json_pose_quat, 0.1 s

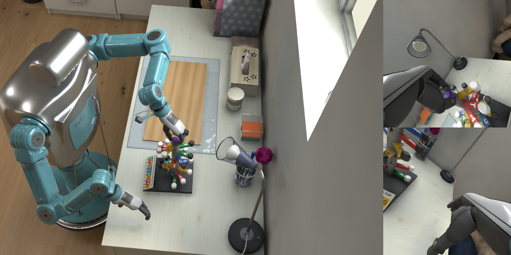R 492 -263 118, 0 0 -100, 100 0 0, 96, tips 15 -12 123, 21 106 124, 4 106 125. L 562 -13 299, 1 -1 -100, -99 14 -1, 8, tips 15 -31 123, 16 -64 125, 6 -45 63. Base. Camera 877 -816 1630, -17 54 -82, 94 34 3
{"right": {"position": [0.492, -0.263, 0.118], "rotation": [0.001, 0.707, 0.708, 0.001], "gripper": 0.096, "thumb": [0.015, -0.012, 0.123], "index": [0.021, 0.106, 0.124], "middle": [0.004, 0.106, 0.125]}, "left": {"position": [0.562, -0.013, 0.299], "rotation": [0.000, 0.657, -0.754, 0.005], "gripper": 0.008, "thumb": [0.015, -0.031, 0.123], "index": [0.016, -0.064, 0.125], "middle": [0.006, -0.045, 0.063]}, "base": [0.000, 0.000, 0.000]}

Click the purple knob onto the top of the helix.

{"left": {"position": [0.563, -0.012, 0.302], "rotation": [0.001, 0.658, -0.753, 0.002], "gripper": 0.000, "thumb": [0.021, -0.066, 0.107], "index": [0.022, -0.028, 0.106], "middle": [0.006, -0.044, 0.064]}}
